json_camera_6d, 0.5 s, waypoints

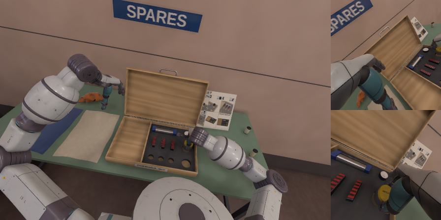R 155 219 1034, -14 73 67, 31 -62 73, 49, tips 22 20 153, 30 91 154, 6 89 154. L -274 -57 824, -13 73 68, -44 57 -70, 119, tips 21 14 152, 30 -130 154, 6 -130 154. Base. Camera 928, 13 -73 -67
{"right": {"position": [0.155, 0.219, 1.034], "rotation": [-0.942, -0.305, 0.138, 0.306, -0.616, 0.726], "gripper": 0.049, "thumb": [0.022, 0.020, 0.153], "index": [0.030, 0.091, 0.154], "middle": [0.006, 0.089, 0.154]}, "left": {"position": [-0.274, -0.057, 0.824], "rotation": [0.890, 0.385, -0.243, -0.437, 0.570, -0.696], "gripper": 0.119, "thumb": [0.021, 0.014, 0.152], "index": [0.030, -0.130, 0.154], "middle": [0.006, -0.130, 0.154]}, "base": [0.000, 0.000, 0.000]}

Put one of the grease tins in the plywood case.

{"right": {"position": [0.150, 0.229, 1.046], "rotation": [-0.942, -0.305, 0.138, 0.306, -0.616, 0.726], "gripper": 0.034, "thumb": [0.023, 0.044, 0.149], "index": [0.030, 0.076, 0.151], "middle": [0.007, 0.079, 0.151]}, "left": {"position": [-0.273, -0.057, 0.824], "rotation": [0.890, 0.385, -0.244, -0.437, 0.570, -0.695], "gripper": 0.119, "thumb": [0.022, 0.014, 0.152], "index": [0.030, -0.130, 0.154], "middle": [0.006, -0.130, 0.154]}, "base": [0.000, 0.000, 0.000]}
